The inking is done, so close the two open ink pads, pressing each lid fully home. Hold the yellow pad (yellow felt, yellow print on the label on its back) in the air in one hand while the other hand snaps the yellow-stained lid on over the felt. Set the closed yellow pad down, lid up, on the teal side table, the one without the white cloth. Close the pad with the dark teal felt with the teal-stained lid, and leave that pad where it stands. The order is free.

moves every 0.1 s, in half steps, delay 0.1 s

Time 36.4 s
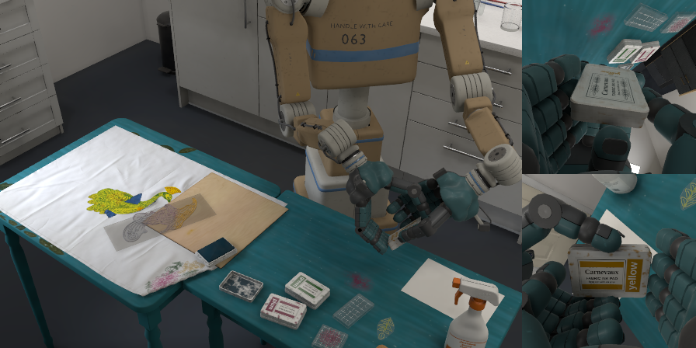C537 R583746522557563448424564494094t500438681i543558684m514558684r486558684l457558684e525733631 L586744521423564494484471406058t500543680i543459683m514459683r486459683l457459683e641699609

Rt500503500i500499500m500499500r500499500l500499500
Rt500513500i500496500m500497500r500496500l500496500
Rt500523498i500492499m500493499r500493499l500492499
Rt500526497i500490499m500490499r500490499l500490499
Rt500526497i500489499m500488499r500488499l500489499
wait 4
R499496503
hold
hold
Lt500489498i500506499m500506499r500506499l500506499
Lt500499500i500499500m500499500r500499500l500499500
Lt500501500
Lt500501500i500498500m500498500r500498500l500498500
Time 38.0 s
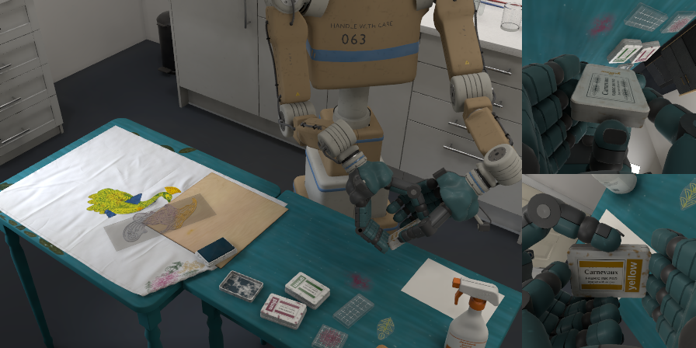C537 R583746522557563448424565494089t500441680i543556683m514556683r486556683l457556683e525733631 L586744521423564494484471406060t500544680i543458683m514458683r486458683l457458683e641699609

Lt500502500i500498500m500498500r500498500l500498500
Lt500502500i500497500m500497500r500497500l500497500
Lt500508500i500494500m500492500r500494500l500494500
Lt500510500
Lt500507500i500496500m500495500r500496500l500496500
Lm500498500
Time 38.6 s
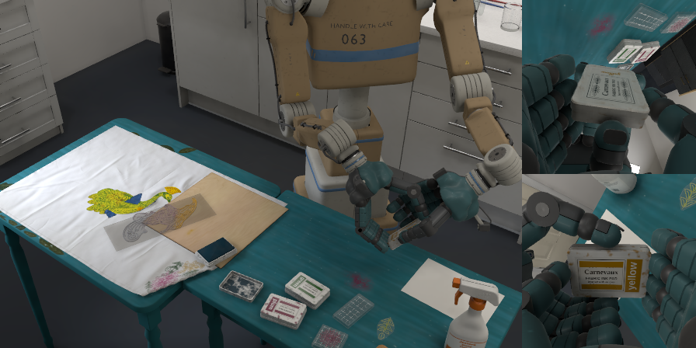C537 R583746522557563448424565494089t500441680i543556683m514556683r486556683l457556683e525733631 L586745521423564494484471406072t500550680i543452683m514452683r486452683l457452683e641700609

Lt500501500
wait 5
L498496505
hold
hold
hold
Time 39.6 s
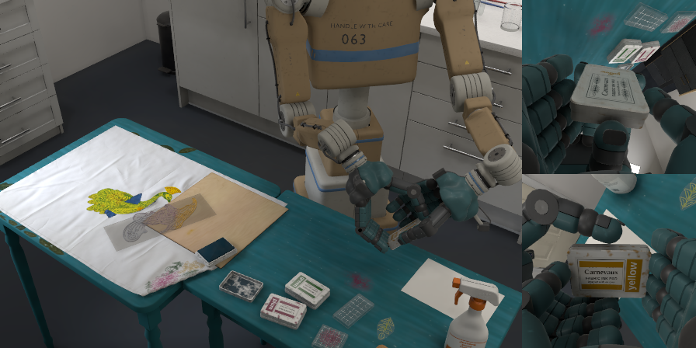C537 R583746522557563448424565494089t500441680i543556683m514556683r486556683l457556683e525733631 L586745521423564494484471406076t500553680i543451683m514451683r486451683l457451683e641699609

L506490506
R499496503 L515482507
R492500503 L530472506
R484506504 L541462509
R470518505 L555450510
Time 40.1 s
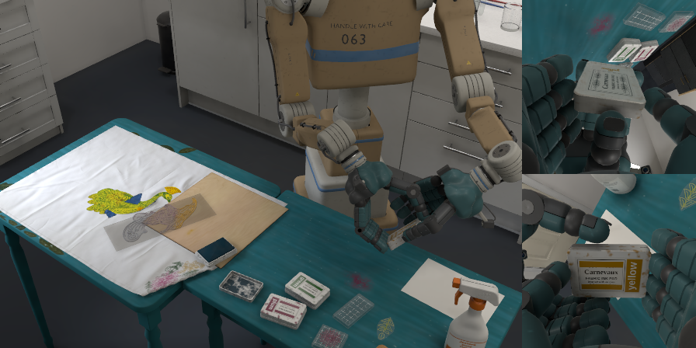C537 R582746522557563448424564494089t500441680i543556683m514556683r486556683l457556683e525733631 L590742521423564494484471406076t500553680i543451683m514451683r486451683l457451683e643700609

R454526508501502504500 L564444511
R437526520508508510500 L557448509
R429520534512514517500 L545456507
R428516543516518520500 L530468506
